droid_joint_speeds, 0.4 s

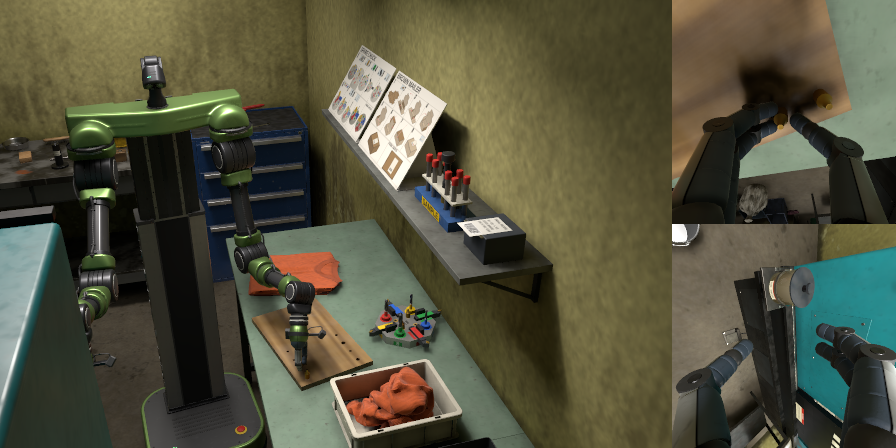R joints 10 42 73 0 -113 -5, 777 -342 250, 67 -7 -74, 73 -7 67, 70, tips 0 -44 146, 12 43 147, -12 43 147. L joints 12 6 96 24 -70 141, 555 280 42, -1 0 -100, 91 -41 0, 13, tips 0 15 146, 12 -15 146, -12 -14 147. Torso joints 680. Base. Camera 2133 -184 1386, -83 31 -46, 36 93 -1

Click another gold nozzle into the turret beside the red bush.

[0.00, 0.00, 0.00, 0.00, 0.00, 0.00, 0.44, 0.000, 0.000, 0.000, 0.000, 0.000, 0.000, 0.000, 0.000, 0.000, 0.00, 0.00, 0.00, 0.01, -0.01, -0.01, 1.00, 0.000, -0.009, -0.003, 0.000, 0.006, 0.000, 0.000, 0.007, -0.003, 0.000, 0.000, 0.000, 0.000]
